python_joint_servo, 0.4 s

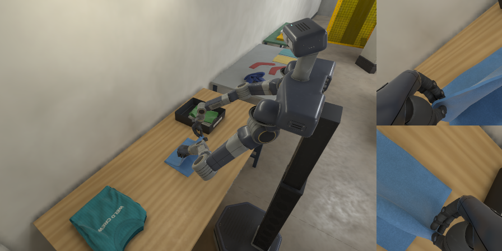R joints 10 58 -96 31 74 -54 28, 554 -125 916, -50 0 -86, 86 0 -50, 1, tips 14 40 123, 24 55 125, 6 56 125, -10 43 56, -22 42 51. L joints 37 45 -114 69 -10 -43 94, 541 119 919, 18 0 -98, -98 0 -18, 0, tips 15 -42 122, 23 -57 125, 6 -55 124, -10 -43 56, -22 -42 51. Torso joints 835. Base. Camera -24 888 1987, 43 -63 -64, -83 -56 0
right.servo_j([0.173, 1.017, -1.675, 0.538, 1.283, -0.941, 0.489])
right.gripper.move(0.001)
right.move_thumb(0.014, 0.040, 0.123)
right.move_index(0.024, 0.055, 0.125)
right.move_middle(0.006, 0.056, 0.125)
right.move_ring(-0.010, 0.043, 0.056)
right.move_little(-0.022, 0.042, 0.051)
left.servo_j([0.638, 0.788, -1.982, 1.196, -0.179, -0.759, 1.636])
left.gripper.move(0.000)
left.move_thumb(0.015, -0.042, 0.122)
left.move_index(0.023, -0.057, 0.125)
left.move_middle(0.006, -0.055, 0.124)
left.move_ring(-0.010, -0.043, 0.056)
left.move_little(-0.022, -0.042, 0.051)
torso.move(0.835)
base.move(0.000, 0.000, 0.000)

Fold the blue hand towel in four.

right.servo_j([0.171, 1.019, -1.674, 0.536, 1.284, -0.942, 0.489])
right.gripper.move(0.000)
right.move_thumb(0.017, 0.057, 0.116)
right.move_index(0.022, 0.046, 0.121)
right.move_middle(0.006, 0.048, 0.121)
right.move_little(-0.021, 0.042, 0.051)
left.servo_j([0.638, 0.789, -1.981, 1.202, -0.175, -0.763, 1.633])
left.move_thumb(0.017, -0.053, 0.118)
left.move_index(0.022, -0.051, 0.122)
left.move_middle(0.006, -0.049, 0.122)
left.move_ring(-0.010, -0.044, 0.056)
left.move_little(-0.021, -0.041, 0.051)
